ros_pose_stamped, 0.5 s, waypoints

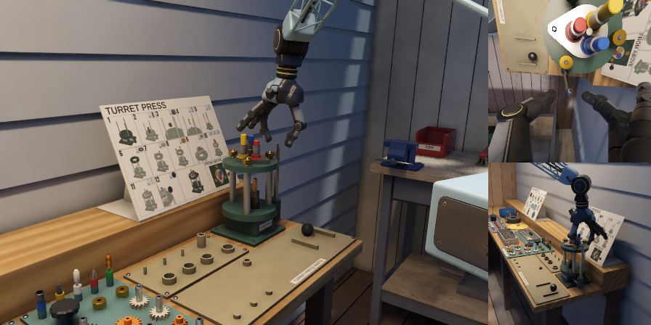R 939 -87 262, 10 4 -99, 88 45 11, 45, tips 0 -35 176, 30 120 161, 0 33 178, -30 119 161. Camera -99 604 488, 85 -47 -24, -48 -88 2
pose: {position: {x: 0.9394, y: -0.0872, z: 0.2620}, orientation: {x: 0.521, y: 0.852, z: 0.043, w: 0.030}}
gripper: {position: 0.0450}
thumb: {thumb_x: 0.0000, thumb_y: -0.0351, thumb_z: 0.1755}
index: {index_x: 0.0303, index_y: 0.1197, index_z: 0.1612}
middle: {middle_x: 0.0000, middle_y: 0.0332, middle_z: 0.1778}
ring: {ring_x: -0.0303, ring_y: 0.1191, ring_z: 0.1611}

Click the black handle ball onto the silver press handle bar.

pose: {position: {x: 0.9247, y: -0.0887, z: 0.2848}, orientation: {x: 0.650, y: 0.758, z: 0.035, w: 0.031}}
gripper: {position: 0.0480}
thumb: {thumb_x: 0.0000, thumb_y: -0.0366, thumb_z: 0.1755}
index: {index_x: 0.0303, index_y: 0.1252, index_z: 0.1562}
middle: {middle_x: 0.0000, middle_y: 0.0344, middle_z: 0.1778}
ring: {ring_x: -0.0303, ring_y: 0.1249, ring_z: 0.1567}
